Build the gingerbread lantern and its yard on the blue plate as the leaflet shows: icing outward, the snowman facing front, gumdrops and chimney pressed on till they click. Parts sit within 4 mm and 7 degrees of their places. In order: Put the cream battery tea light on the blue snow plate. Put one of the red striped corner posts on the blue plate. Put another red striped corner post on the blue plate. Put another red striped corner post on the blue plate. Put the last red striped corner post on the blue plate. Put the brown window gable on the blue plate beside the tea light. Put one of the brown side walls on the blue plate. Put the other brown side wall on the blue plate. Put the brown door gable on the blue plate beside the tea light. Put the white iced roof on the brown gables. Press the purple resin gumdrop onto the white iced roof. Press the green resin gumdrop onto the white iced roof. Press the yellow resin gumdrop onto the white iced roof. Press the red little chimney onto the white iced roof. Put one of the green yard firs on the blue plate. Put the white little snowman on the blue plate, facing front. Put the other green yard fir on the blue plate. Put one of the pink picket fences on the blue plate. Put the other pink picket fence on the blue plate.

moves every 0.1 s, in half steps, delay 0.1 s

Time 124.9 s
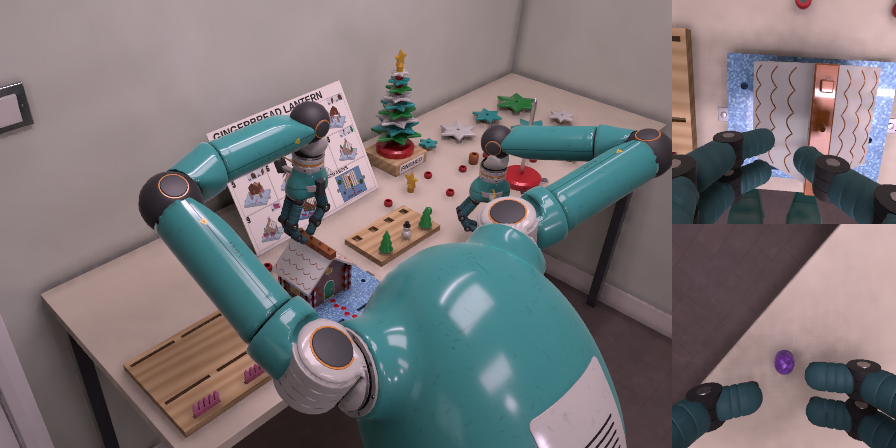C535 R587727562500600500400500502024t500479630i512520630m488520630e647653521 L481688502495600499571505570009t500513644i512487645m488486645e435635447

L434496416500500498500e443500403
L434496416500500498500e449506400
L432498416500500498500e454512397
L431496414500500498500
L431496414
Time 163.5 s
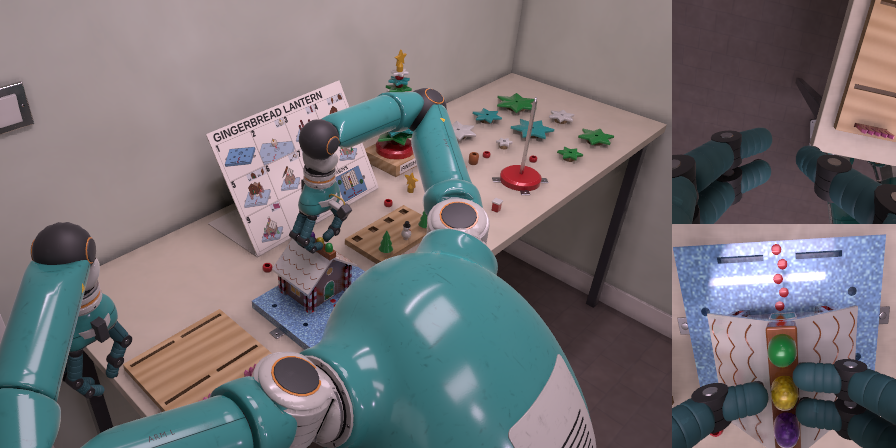C535 R492698510500600501428501431016t500481629i512514630m488515630e545650560 L415685410499600500559500581015t500516645i512484647m488484647e425648340

R500496500
R500492500
R498476498
R495460495t500498500i500503500m500503500
R476456481t500490500i500511500m500511500
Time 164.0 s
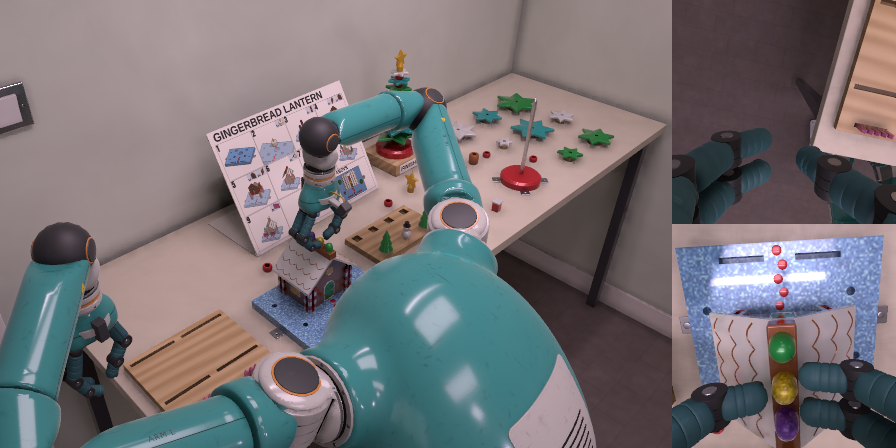C535 R492694509500600501428501431018t500482629i512516630m488517630e544648560 L415685410499600500559500581015t500516645i512484647m488484647e425648340

R451462461t500484502i500516502m500516502
R444474456500500498500
R453486463
R475494479
hold
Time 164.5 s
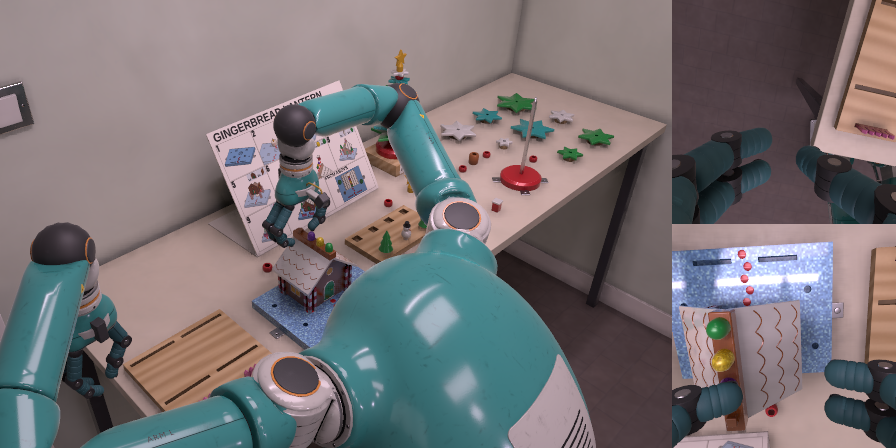C535 R481687501501600501428501431049t500466631i512532632m488532632e528645555 L415685410499600500559500581015t500516645i512484647m488484647e425648340

R500500500
hold
hold
Rt500497503i500504503m500504503
Rt500486511i500515511m500515511
Rt500471515i500530515m500529515
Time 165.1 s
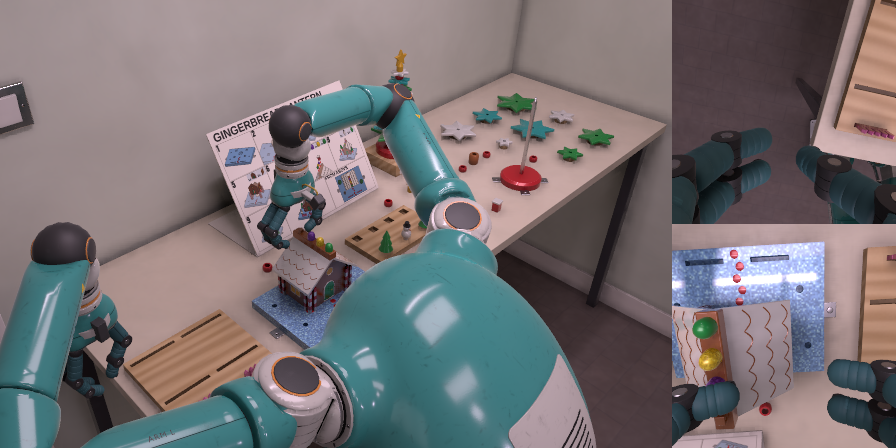C535 R481686500501600501428501431054t500464633i512535634m488535634e528645555 L415685410499600500559500581015t500516645i512484647m488484647e425648340

Rt500465510i500533510m500533510
Rt500476503i500520504m500520504
Rt500487499i500512500m500512500
Rm500506500
hold
